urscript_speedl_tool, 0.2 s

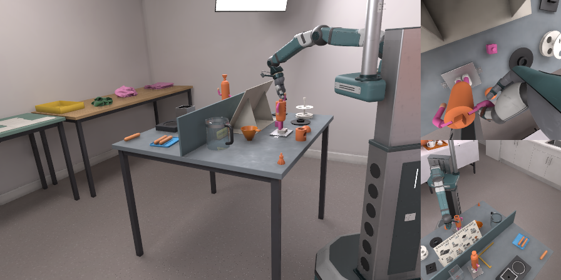R 400 346 1732, 6 53 -85, 31 79 52, 10, tips 16 28 124, 15 65 126, 7 42 73. Base. Camera 536, -2 31 95, 100 7 0

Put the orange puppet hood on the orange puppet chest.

speedl(in_tool([0.001, 0.001, -0.067, 0.01, 0.03, 0.03]), a=5)
rq_move(152)
set_thumb([-0.005, -0.116, 0.000])
set_index([0.000, 0.117, 0.000])
set_middle([0.000, 0.000, 0.000])
set_base([0.000, 0.000, 0.00])
